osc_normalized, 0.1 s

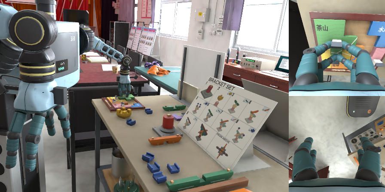R 268 -390 257, 0 0 -100, 0 100 0, 112, tips 19 -66 131, 19 66 131, -19 66 131, -19 -66 131. L 149 672 50, 0 3 -100, 56 -82 -3, 15, tips 18 15 130, 19 -16 131, -19 -5 127, -19 6 126. Base. Camera 535 -786 503, -16 94 -29, 98 19 6

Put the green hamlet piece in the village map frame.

[0.000, 0.000, 0.000, 0.000, 0.000, 0.000, -1.00, 0.000, 0.000, 0.000, 0.000, 0.000, 0.000, 0.000, 0.000, 0.000, 0.000, 0.000, 0.000, -0.001, 0.002, -0.016, 0.000, 0.000, 0.000, 0.99, 0.000, 0.000, 0.000, 0.000, 0.000, 0.000, 0.000, 0.000, 0.000, 0.000, 0.000, 0.000, 0.000, 0.000, 0.000]
